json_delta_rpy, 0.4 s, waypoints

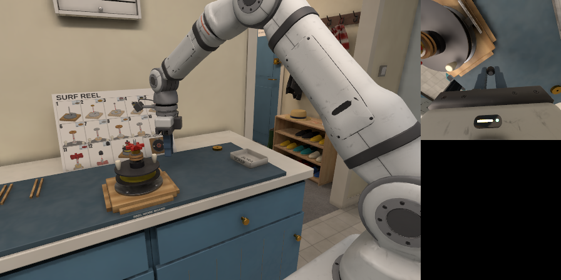R 648 129 102, 0 0 -100, 82 -58 0, 17. Camera -42 404 381, 80 -50 -31, -53 -85 -1

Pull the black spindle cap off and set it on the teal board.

{"arm": {"position": {"x": 7.2, "y": -19.9, "z": -66.7}, "rotation": {"roll": 0.0, "pitch": 0.1, "yaw": 0.0}, "grip": 0.00}}
